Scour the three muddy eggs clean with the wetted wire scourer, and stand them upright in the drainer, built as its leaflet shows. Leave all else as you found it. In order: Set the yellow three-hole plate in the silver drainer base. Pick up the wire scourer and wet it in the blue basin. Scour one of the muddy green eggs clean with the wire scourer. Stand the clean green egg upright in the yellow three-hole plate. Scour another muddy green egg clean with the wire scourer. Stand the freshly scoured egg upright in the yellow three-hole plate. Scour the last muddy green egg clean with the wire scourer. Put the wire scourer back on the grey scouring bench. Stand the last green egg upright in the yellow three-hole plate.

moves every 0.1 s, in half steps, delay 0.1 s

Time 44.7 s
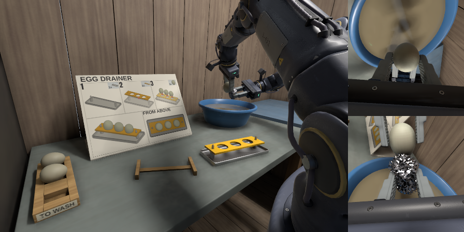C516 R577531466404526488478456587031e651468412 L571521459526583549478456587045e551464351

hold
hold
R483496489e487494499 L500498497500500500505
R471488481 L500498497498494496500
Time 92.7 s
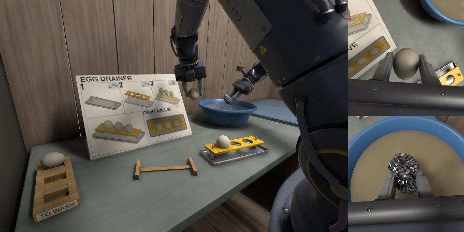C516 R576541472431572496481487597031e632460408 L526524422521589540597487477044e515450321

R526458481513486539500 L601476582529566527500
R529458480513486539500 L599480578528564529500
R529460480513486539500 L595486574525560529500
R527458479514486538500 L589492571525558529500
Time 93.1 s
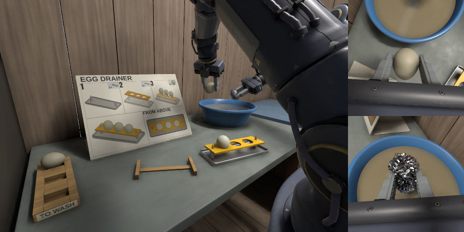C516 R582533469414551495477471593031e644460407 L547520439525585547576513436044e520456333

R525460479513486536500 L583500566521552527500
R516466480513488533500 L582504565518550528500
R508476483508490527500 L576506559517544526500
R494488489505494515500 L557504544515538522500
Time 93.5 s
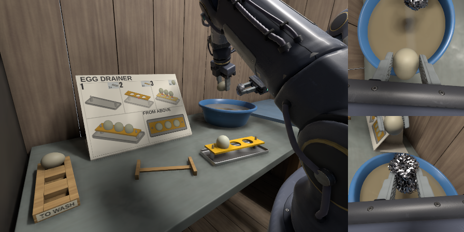C516 R586526465405530491478457588031e652462407 L564521453526584548542535416044e529464346

R487496491 L538502527512532519500
R487500493 L518500513506520511500
hold
hold
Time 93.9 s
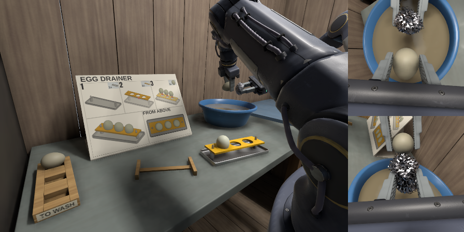C516 R584525464404526489479455587031e653463408 L571522459526583548521544413044e536470354

hold
hold
hold
L497498494
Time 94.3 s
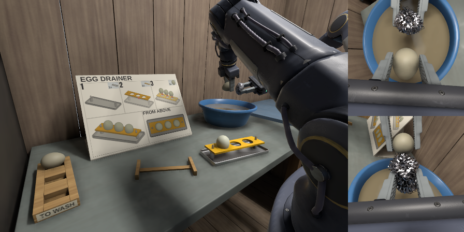C516 R584525464404526489478455587031e653463408 L571522459526583548521544413044e536471354

hold
R500498497
hold
hold
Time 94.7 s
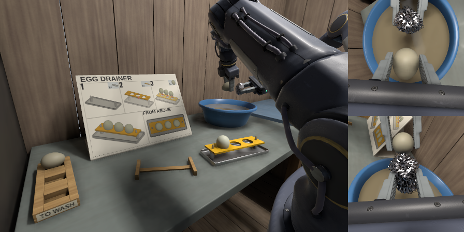C516 R584525464404526489478455587031e653463408 L571522458526583548522544413044e536470354

R470492486500498500500 L497496497503498500500
R444486475 L497496497501492496500
R449478475 L497496497489460476500
R476472478 L499498499480436463500
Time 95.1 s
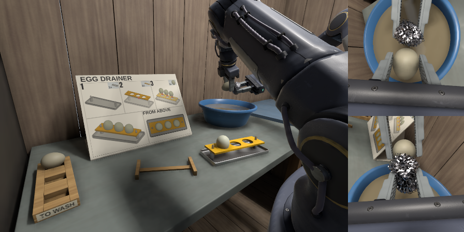C516 R577524461404526488478456587031e651462408 L570521459526583550527543414044e535470353

R482446467 L503498497495482490500
R476430456 L503496497518552530500
R489476482 L501496496529594554500
R514544524 L503498497528590553500
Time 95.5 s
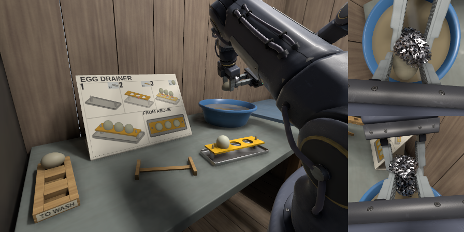C516 R573513455404526489478455587031e651455401 L570521459526583550524545414044e536469353

R510584545 L500502500506522514500
R492572536 L503498497485448469500
R494512503 L500494494472408444500
R510448474 L500494494474414446500
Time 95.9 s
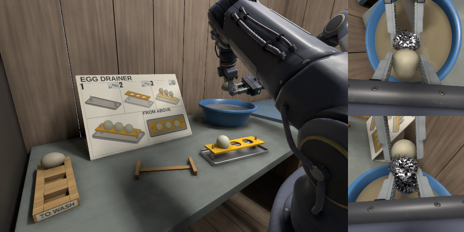C516 R574527463404526488477456587031e650463409 L571522459526583550522545413044e535470353

R497412453 L500496494494480486500
R475422450 L501498496515550531500
R488484486 L499502499528592556500
R518544525 L500500500529590554500
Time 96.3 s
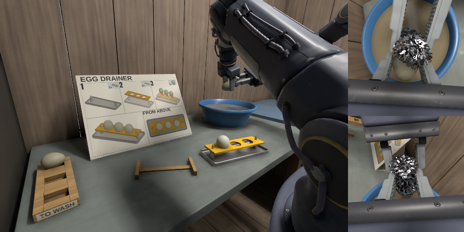C516 R573513455404526489478455587031e651455400 L570521458526583549524544413044e536469353

R517582546 L500500500509522514500
R496576537 L503496497485450469500
R492506500 L501494496471408443500e508496500
R501436466 L500496494472412447500
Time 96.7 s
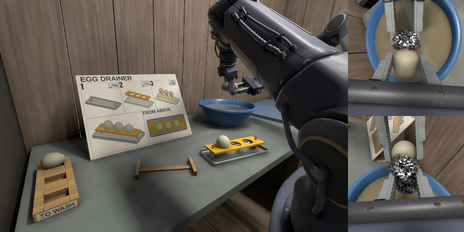C516 R574526462404526488477456587031e650463409 L571522459526583549522545413044e535470353

R488408448 L498496493495478487500
R468432452 L501500496517550529500
R487486485 L500500500529594554500
R521534522 L500500500528588553500
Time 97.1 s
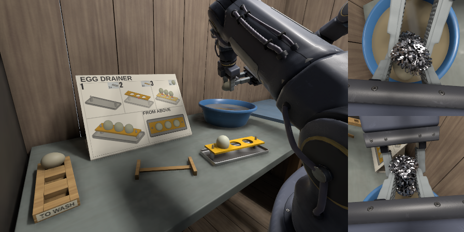C516 R572512454404526489478455587031e651454400 L570521458527583550524544414044e535470353

R526572543 L501498499508524515500
R506576538 L501496496485448469500
R497520506 L498494496472406444500
R499450472 L501496496474410446500
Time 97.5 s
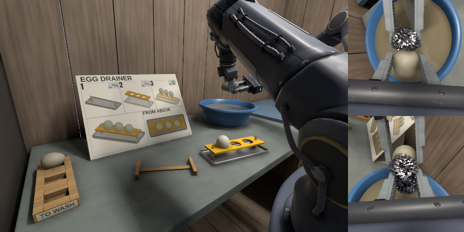C516 R575525462404526488478456587031e650461407 L570522459526583550521545413044e535471353

R482416451 L500496494494478486500
R467434453 L501498496515550531500
R487486488 L499500499528592556500
R522530520 L501500499529590554500
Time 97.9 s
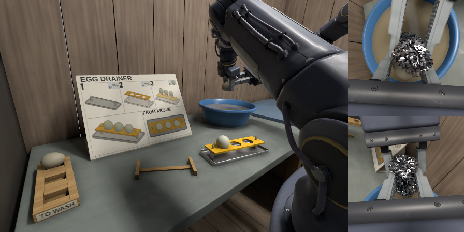C516 R572512454404526488478455587031e651454400 L570521458526583550524544414044e536470353

R527552533 L501500499512540522500
R507552525 L501496496494480486500
R492548520 L498496496483448468500
R492542517 L498494496483446468500
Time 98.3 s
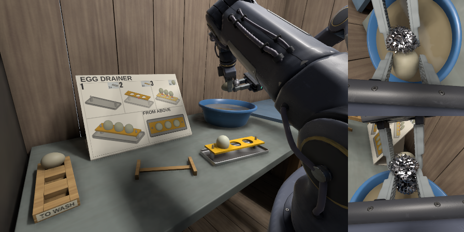C516 R575522460404526488478456587031e651459405 L570522459526583550505550414044e534471354

R497508500 L501498499497488492500
R502472483 L500498497511530518500
R505448474 L498498496518556533500
R502446472 L501498496515550531500
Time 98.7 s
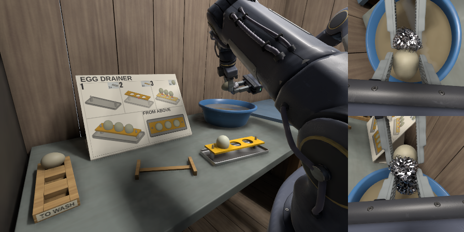C516 R575522460404526489478456587031e651461407 L570521459526583550506550414044e535470353

R482446464 L501500499499496499500
R466448463 L501500499482438464500
R488486489 L500496497472406444500
R521532522 L501496496474412446500
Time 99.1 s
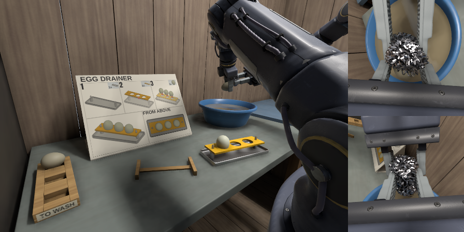C516 R572512454404526488478455587031e651454400 L571522459526583550521545413044e535470354

R526574543 L500498497492478485500
R506578538 L500496497515552531500
R497520506 L498496496529592554500
R500452473 L501496496529590554500
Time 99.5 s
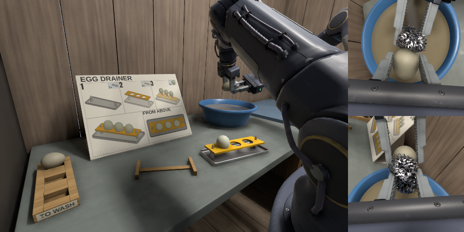C516 R575525461404525488477456587031e651461407 L570521459526583549524544413044e536470353

R487418452 L500498494509524514500
R470436456 L503498494485450469500
R487484488 L500500497471408443500
R521534522 L501498499472412447500
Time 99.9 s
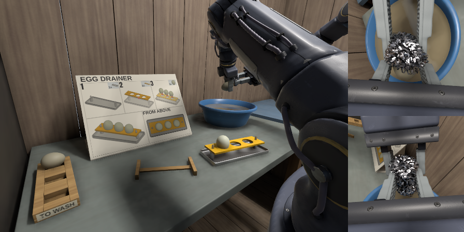C516 R572512454404526489478455587031e651454400 L571521458526583550521545413044e535470353

R523572543 L500498500494476486500e500504503
R506578538 L501494499517552532500
R497520506 L498496496529594554500
R499450472 L500496494528588553500
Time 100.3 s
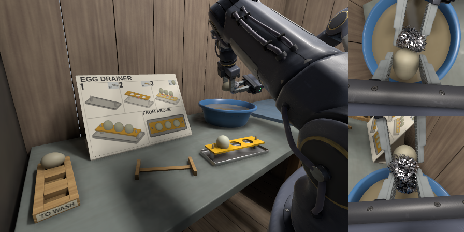C516 R575525462404526488477456587031e651462407 L571521459526583550524544414044e536470353

R485418451 L498498493509524514500
R470436456 L503498494485448469500
R488486489 L501500499469408445500
R521532522e494522527 L501498499469408445500
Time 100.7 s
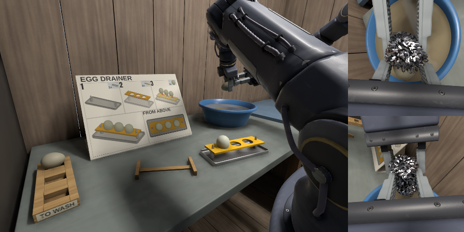C516 R572512454404526489478455587031e651454400 L570521458526583550521545413044e535470353

R535540530 L500498500488460475500
R526520516 L500496497507518510500
R519506504 L498496493517548529500
R518498501 L498496496515550531500
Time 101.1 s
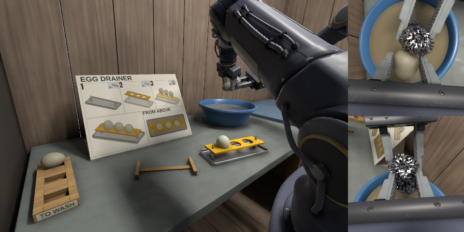C516 R577518459404526488478456587031e651457404 L571521459527583550541537416044e536469353

R524474492 L499498499509530519500
R526452481 L499500499503508506500
R519458479 L498498496500496497500
hold
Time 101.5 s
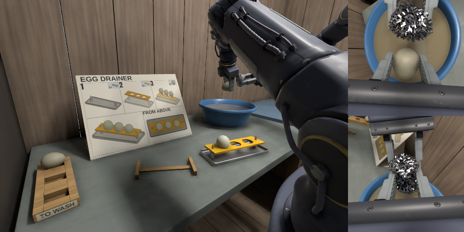C516 R582512457404526489478455587031e653455400 L571521459526583549521545413044e536470353

hold
R499498499 L500500497
hold
hold
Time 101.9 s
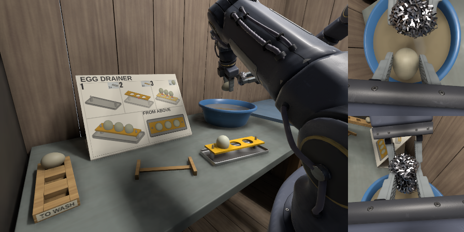C516 R582512457404526489478456587031e653454399 L571522459526583549523544413044e535470353

hold
L500498497495484490509
L500498497488462478500
L500496497480438463500
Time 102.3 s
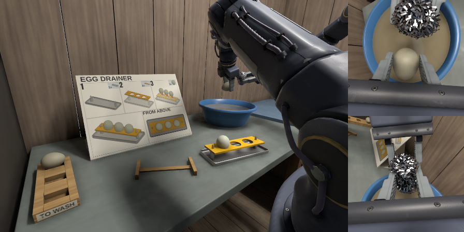C516 R582512457404526488478456587031e653454399 L571522459526583550531541414044e535470353

L500496497475416450500
L498496496471402443500
L501498496468398438500
L500498497468398438500
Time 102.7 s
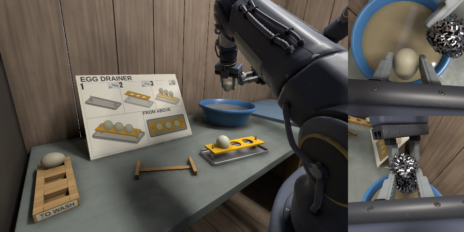C516 R582512457404526488478456587031e653454399 L570521459526583550583507445044e538468353

L500498497468396438500
L498496496469398439500
L498496496468396438500
L500498497469400439500
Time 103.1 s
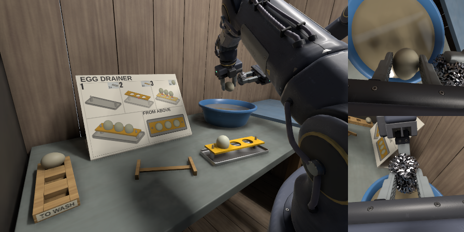C516 R582512457404526488478456587031e653454399 L570521459526583550591461517044e542466352

L500500497468398438500
L501498496468396438500
L498498496468396438500
L500498497471406443500
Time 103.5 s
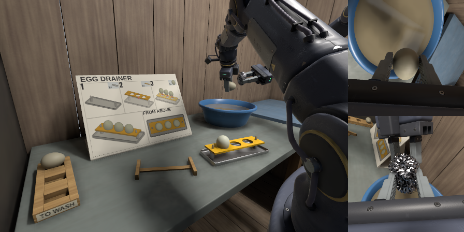C516 R582512457404526488478456587031e653454399 L571521459526583550533444576044e546465352

L500498497475418450500
L500498497485450469500
hold
hold
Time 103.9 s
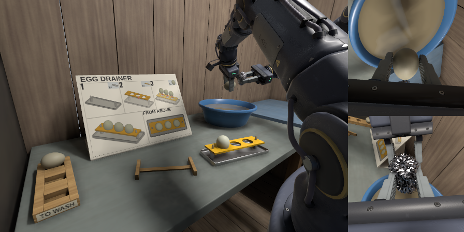C516 R582512457404526488478456587031e653454399 L571521459526583550478455587044e549464351

L500498497500500500500
hold
hold
R488490489
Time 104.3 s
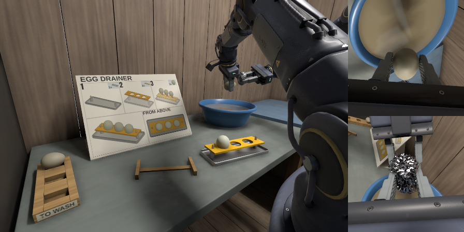C516 R582512457404526488478456587031e653454399 L571521459526583549478455587044e549464352

R475484483
R464488483
R464500489
R470510497
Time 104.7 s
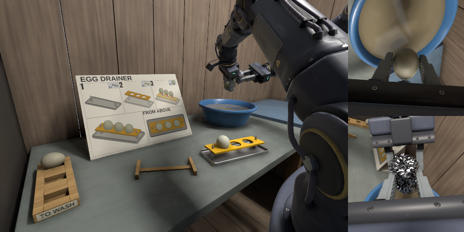C516 R577510455404526488478456587031e652452398 L571521459526583549478455587044e549464352

R482516502
R492514503
R499510501
R506506503
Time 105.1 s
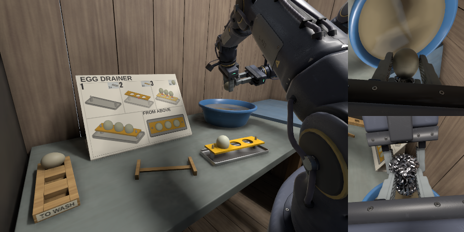C516 R574513455404526488478456587031e651454400 L570522459526583549478455587044e549464352

R509510505
R510516509
R510524512
R506530514 L501496496500500500509
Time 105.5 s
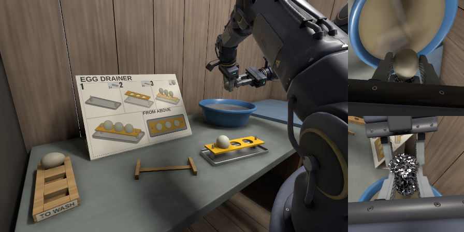C516 R576515457404526488478456587031e651455401 L570522459526583549478455587045e549464352

R501534514
R496534516
R492534514 L503496497501500499500
R489532512
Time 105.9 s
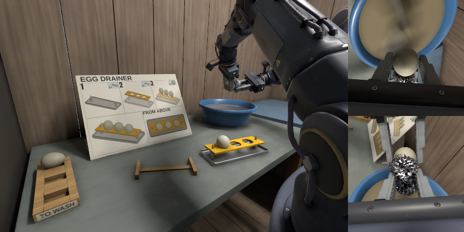C516 R577522461404526488478456587031e651460406 L570521459526583549478455587045e549464351

R485528508
R485522505
R487516505 L500500497
R509514508
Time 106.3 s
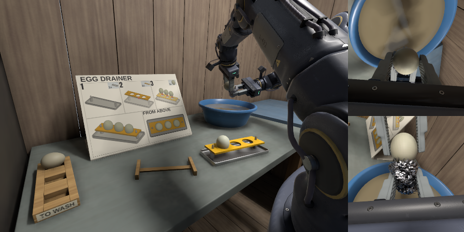C516 R575528463404526488478456587031e649465410 L570521459526583550477455586045e549464351

R530512512
R530508509
R513502504
hold
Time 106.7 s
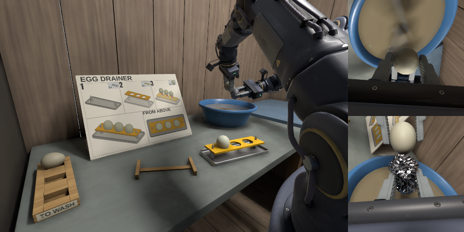C516 R579531466404526488478456587031e650467412 L571521459526583550478455587045e549464351

R500498497
hold
R504492496
R514466485
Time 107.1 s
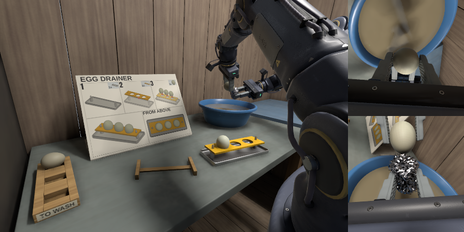C516 R579531466404526488478456587031e650467412 L570521459526583550478455587045e549464351

R524438474
R513428463
R493432461
R473458470
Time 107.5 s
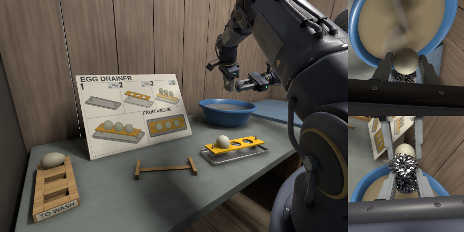C516 R582519460404526489478456587031e652460406 L571521459526583550478455587045e549464351

R470482483
R473500491
R481506496
R491506498
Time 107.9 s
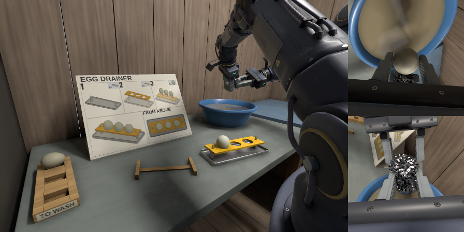C516 R576516458404526489478456587031e651456402 L570522459526583550477455587045e549464351

R499508501
R502512504
R503520508
R499528513
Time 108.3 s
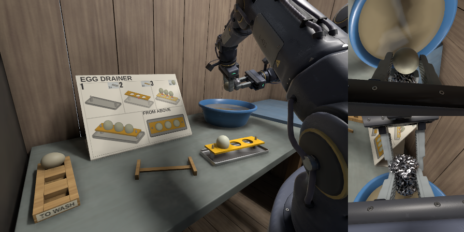C516 R576519459404526488478456587031e651458404 L570522459526583550477455586045e549464351

R496534516
R491534513
R486532512
R483526506
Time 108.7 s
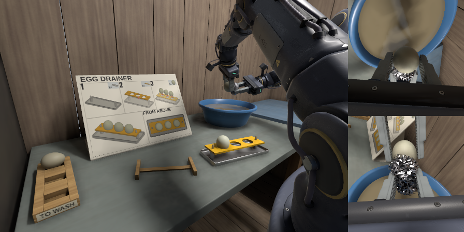C516 R575526462404526488478456587031e650462408 L570521459526583550477455586045e549464351

R486522506
R510516509
R533514514
R532508510
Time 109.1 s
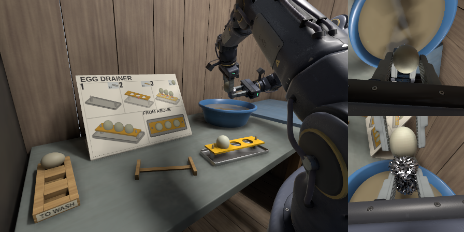C516 R575530465404526488478456587031e649466412 L570521459526583550477455586045e549464351

R514502502
hold
hold
R483494492 L500498497500500500505
